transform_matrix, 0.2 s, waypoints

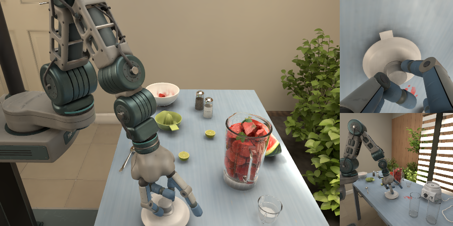R 477 -248 56, 24 -14 -96, 83 -49 27, 46, tips 0 28 121, 25 0 160, 0 93 158, -25 0 160. Camera 497 -753 610, -1 86 -51, 100 1 0
matrix: 0.512 0.826 0.237 0.477 0.859 -0.493 -0.137 -0.248 0.004 0.273 -0.962 0.056; gripper: 0.046; thumb: 0.000 0.028 0.121; index: 0.025 0.000 0.160; middle: 0.000 0.093 0.158; ring: -0.025 0.000 0.160

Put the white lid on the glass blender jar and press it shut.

index: 0.013 0.000 0.156; ring: -0.013 0.000 0.156
